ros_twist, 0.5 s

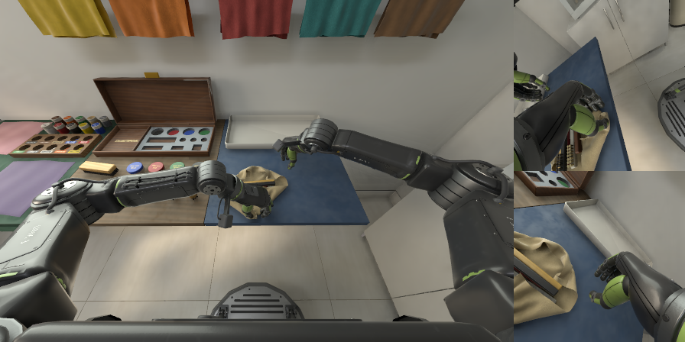R 543 -112 875, 1 1 -100, 96 27 1, 30, tips 15 25 124, 21 70 126, 4 70 125, -12 70 121, -28 72 109. L 359 -1 823, 0 0 -100, -20 98 0, 23, tips 15 -28 125, 21 -65 126, 4 -66 125, -13 -66 121, -27 -68 110. Base. Head 0 49. Camera 101 0 1328, 66 0 -75, 0 -100 0

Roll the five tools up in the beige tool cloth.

right_twist: {linear: {x: 0.000, y: 0.000, z: 0.000}, angular: {x: 0.00, y: 0.00, z: 0.00}}
right_gripper: {position: 0.030}
right_thumb: {thumb_x: 0.000, thumb_y: 0.000, thumb_z: 0.000}
right_index: {index_x: 0.000, index_y: 0.000, index_z: 0.000}
right_middle: {middle_x: 0.000, middle_y: 0.000, middle_z: 0.000}
right_ring: {ring_x: 0.000, ring_y: 0.000, ring_z: 0.000}
right_little: {little_x: 0.000, little_y: 0.000, little_z: 0.000}
left_twist: {linear: {x: 0.003, y: 0.010, z: 0.056}, angular: {x: 0.00, y: 0.00, z: 0.14}}
left_gripper: {position: 0.029}
left_thumb: {thumb_x: 0.000, thumb_y: 0.003, thumb_z: 0.000}
left_index: {index_x: 0.000, index_y: -0.004, index_z: 0.000}
left_middle: {middle_x: 0.000, middle_y: -0.004, middle_z: 0.001}
left_ring: {ring_x: 0.000, ring_y: -0.004, ring_z: 0.000}
left_little: {little_x: 0.000, little_y: -0.004, little_z: 0.000}
cmd_vel: {linear: {x: 0.000, y: 0.000}, angular: {z: 0.000}}
head: {pan: 0.00, tilt: 0.00}
